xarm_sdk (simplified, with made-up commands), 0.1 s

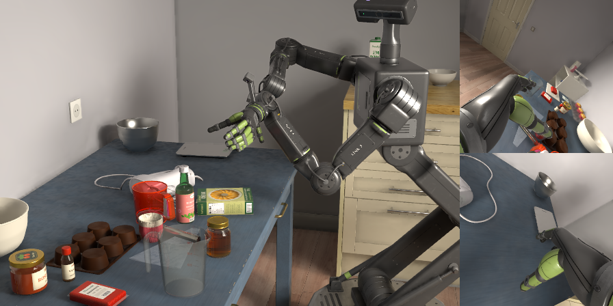R 466 -164 136, -1 0 -100, 71 -70 -1, 96, tips 15 -12 123, 24 105 124, 6 106 125, -10 40 66, -21 39 60. L 574 327 283, 87 38 -31, 39 -92 -3, 96, tips 15 12 123, 21 -106 124, 4 -106 125, -13 -107 122, -28 -104 102. Camera 588 2037 753, -2 -96 -29, -100 3 -1
right.set_servo_cartesian([465.7, -164.5, 135.6, -179.6, 0.7, 45.4])
right.set_gripper_position(850)
right.move_thumb(15.1, -12.3, 123.0)
right.move_index(23.7, 105.4, 124.3)
right.move_middle(6.1, 106.3, 125.3)
right.move_ring(-10.2, 40.0, 66.3)
right.move_little(-21.4, 39.3, 59.6)
left.set_servo_cartesian([574.2, 327.4, 283.5, -174.2, -71.6, 17.3])
left.set_gripper_position(850)
left.move_thumb(15.0, 12.0, 123.1)
left.move_index(21.1, -105.7, 124.2)
left.move_middle(4.0, -106.2, 125.3)
left.move_ring(-12.6, -106.9, 121.5)
left.move_little(-28.1, -104.4, 102.2)

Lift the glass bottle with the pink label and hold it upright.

right.set_servo_cartesian([465.7, -164.7, 135.8, -179.6, 0.7, 45.4])
right.move_thumb(14.9, -12.0, 123.1)
right.move_index(23.8, 105.4, 124.3)
right.move_middle(5.4, 106.3, 125.3)
right.move_ring(-10.2, 40.0, 66.2)
right.move_little(-21.2, 39.3, 59.6)
left.set_servo_cartesian([597.0, 308.2, 243.1, -176.7, -68.3, 17.7])
